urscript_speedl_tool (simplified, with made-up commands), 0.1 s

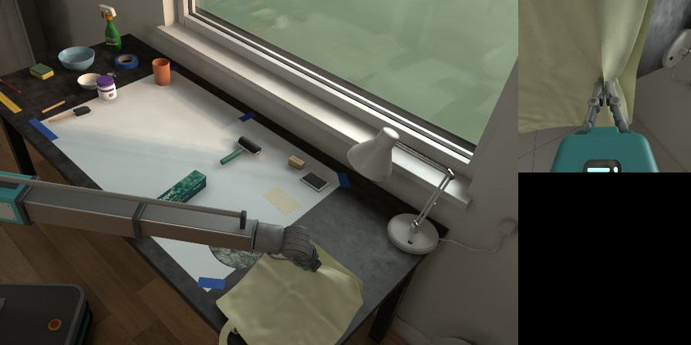R 195 1052 784, 35 89 30, 66 -46 59, 2. Camera 1196, 3 67 74, 100 -4 0

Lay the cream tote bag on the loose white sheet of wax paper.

speedl(in_tool([-0.001, 0.034, 0.066, 0.65, -0.01, -0.01]), a=5)
rq_move(255)
